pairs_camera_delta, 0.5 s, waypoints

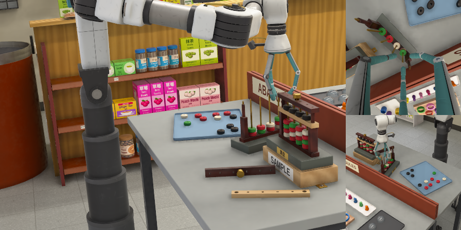R 348 -65 1814, 8 96 27, 70 -25 67, 42, tips 0 -28 200, 24 14 199, -24 13 199. Base. Camera 1468, -8 -96 -28

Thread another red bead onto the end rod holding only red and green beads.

position x=-40 y=-60 z=+66 rotation rx=-0.7 ry=-4.7 rz=-1.3 grip=-1 thumb thumb_x=+0 thumb_y=+0 thumb_z=+0 index index_x=+0 index_y=+0 index_z=+0 middle middle_x=+0 middle_y=+0 middle_z=+0 | base forward=+0 left=+0 turn_left=+0.0
